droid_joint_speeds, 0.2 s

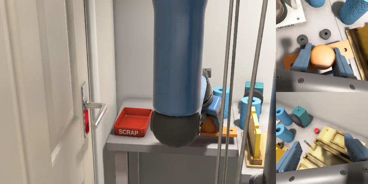R joints 19 6 103 42 -79 125, 580 -234 196, 60 49 -63, 63 -78 -1, 94. L joints -5 -13 104 14 -58 156, 471 136 56, 54 -25 -81, -42 -91 0, 45. Torso joints 816. Base. Camera -775 181 666, 91 13 -38, 13 -99 -1

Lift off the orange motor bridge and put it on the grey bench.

[0.01, -0.01, 0.02, 0.00, -0.01, 0.00, 0.00, -0.01, -0.01, -0.31, 0.05, 0.31, -0.08, 0.62, 0.000, 0.000, 0.000, 0.00]
